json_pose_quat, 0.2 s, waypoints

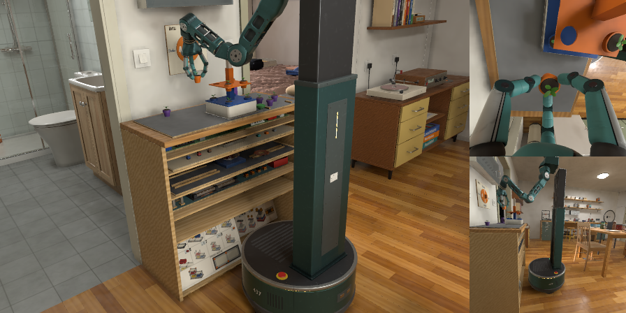R 507 144 1022, -8 -9 -99, -92 38 4, 33, tips 0 -22 152, 24 14 152, -21 12 152. Base. Camera -976 1150 1307, 72 -59 -37, -65 -76 -4
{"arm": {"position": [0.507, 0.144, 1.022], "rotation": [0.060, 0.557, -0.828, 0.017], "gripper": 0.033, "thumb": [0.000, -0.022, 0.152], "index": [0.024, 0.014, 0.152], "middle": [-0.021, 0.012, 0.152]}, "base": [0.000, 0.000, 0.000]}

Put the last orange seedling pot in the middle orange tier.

{"arm": {"position": [0.499, 0.091, 1.047], "rotation": [0.048, 0.461, -0.886, 0.016], "gripper": 0.018, "thumb": [0.000, -0.014, 0.149], "index": [0.014, 0.008, 0.148], "middle": [-0.010, 0.006, 0.147]}}
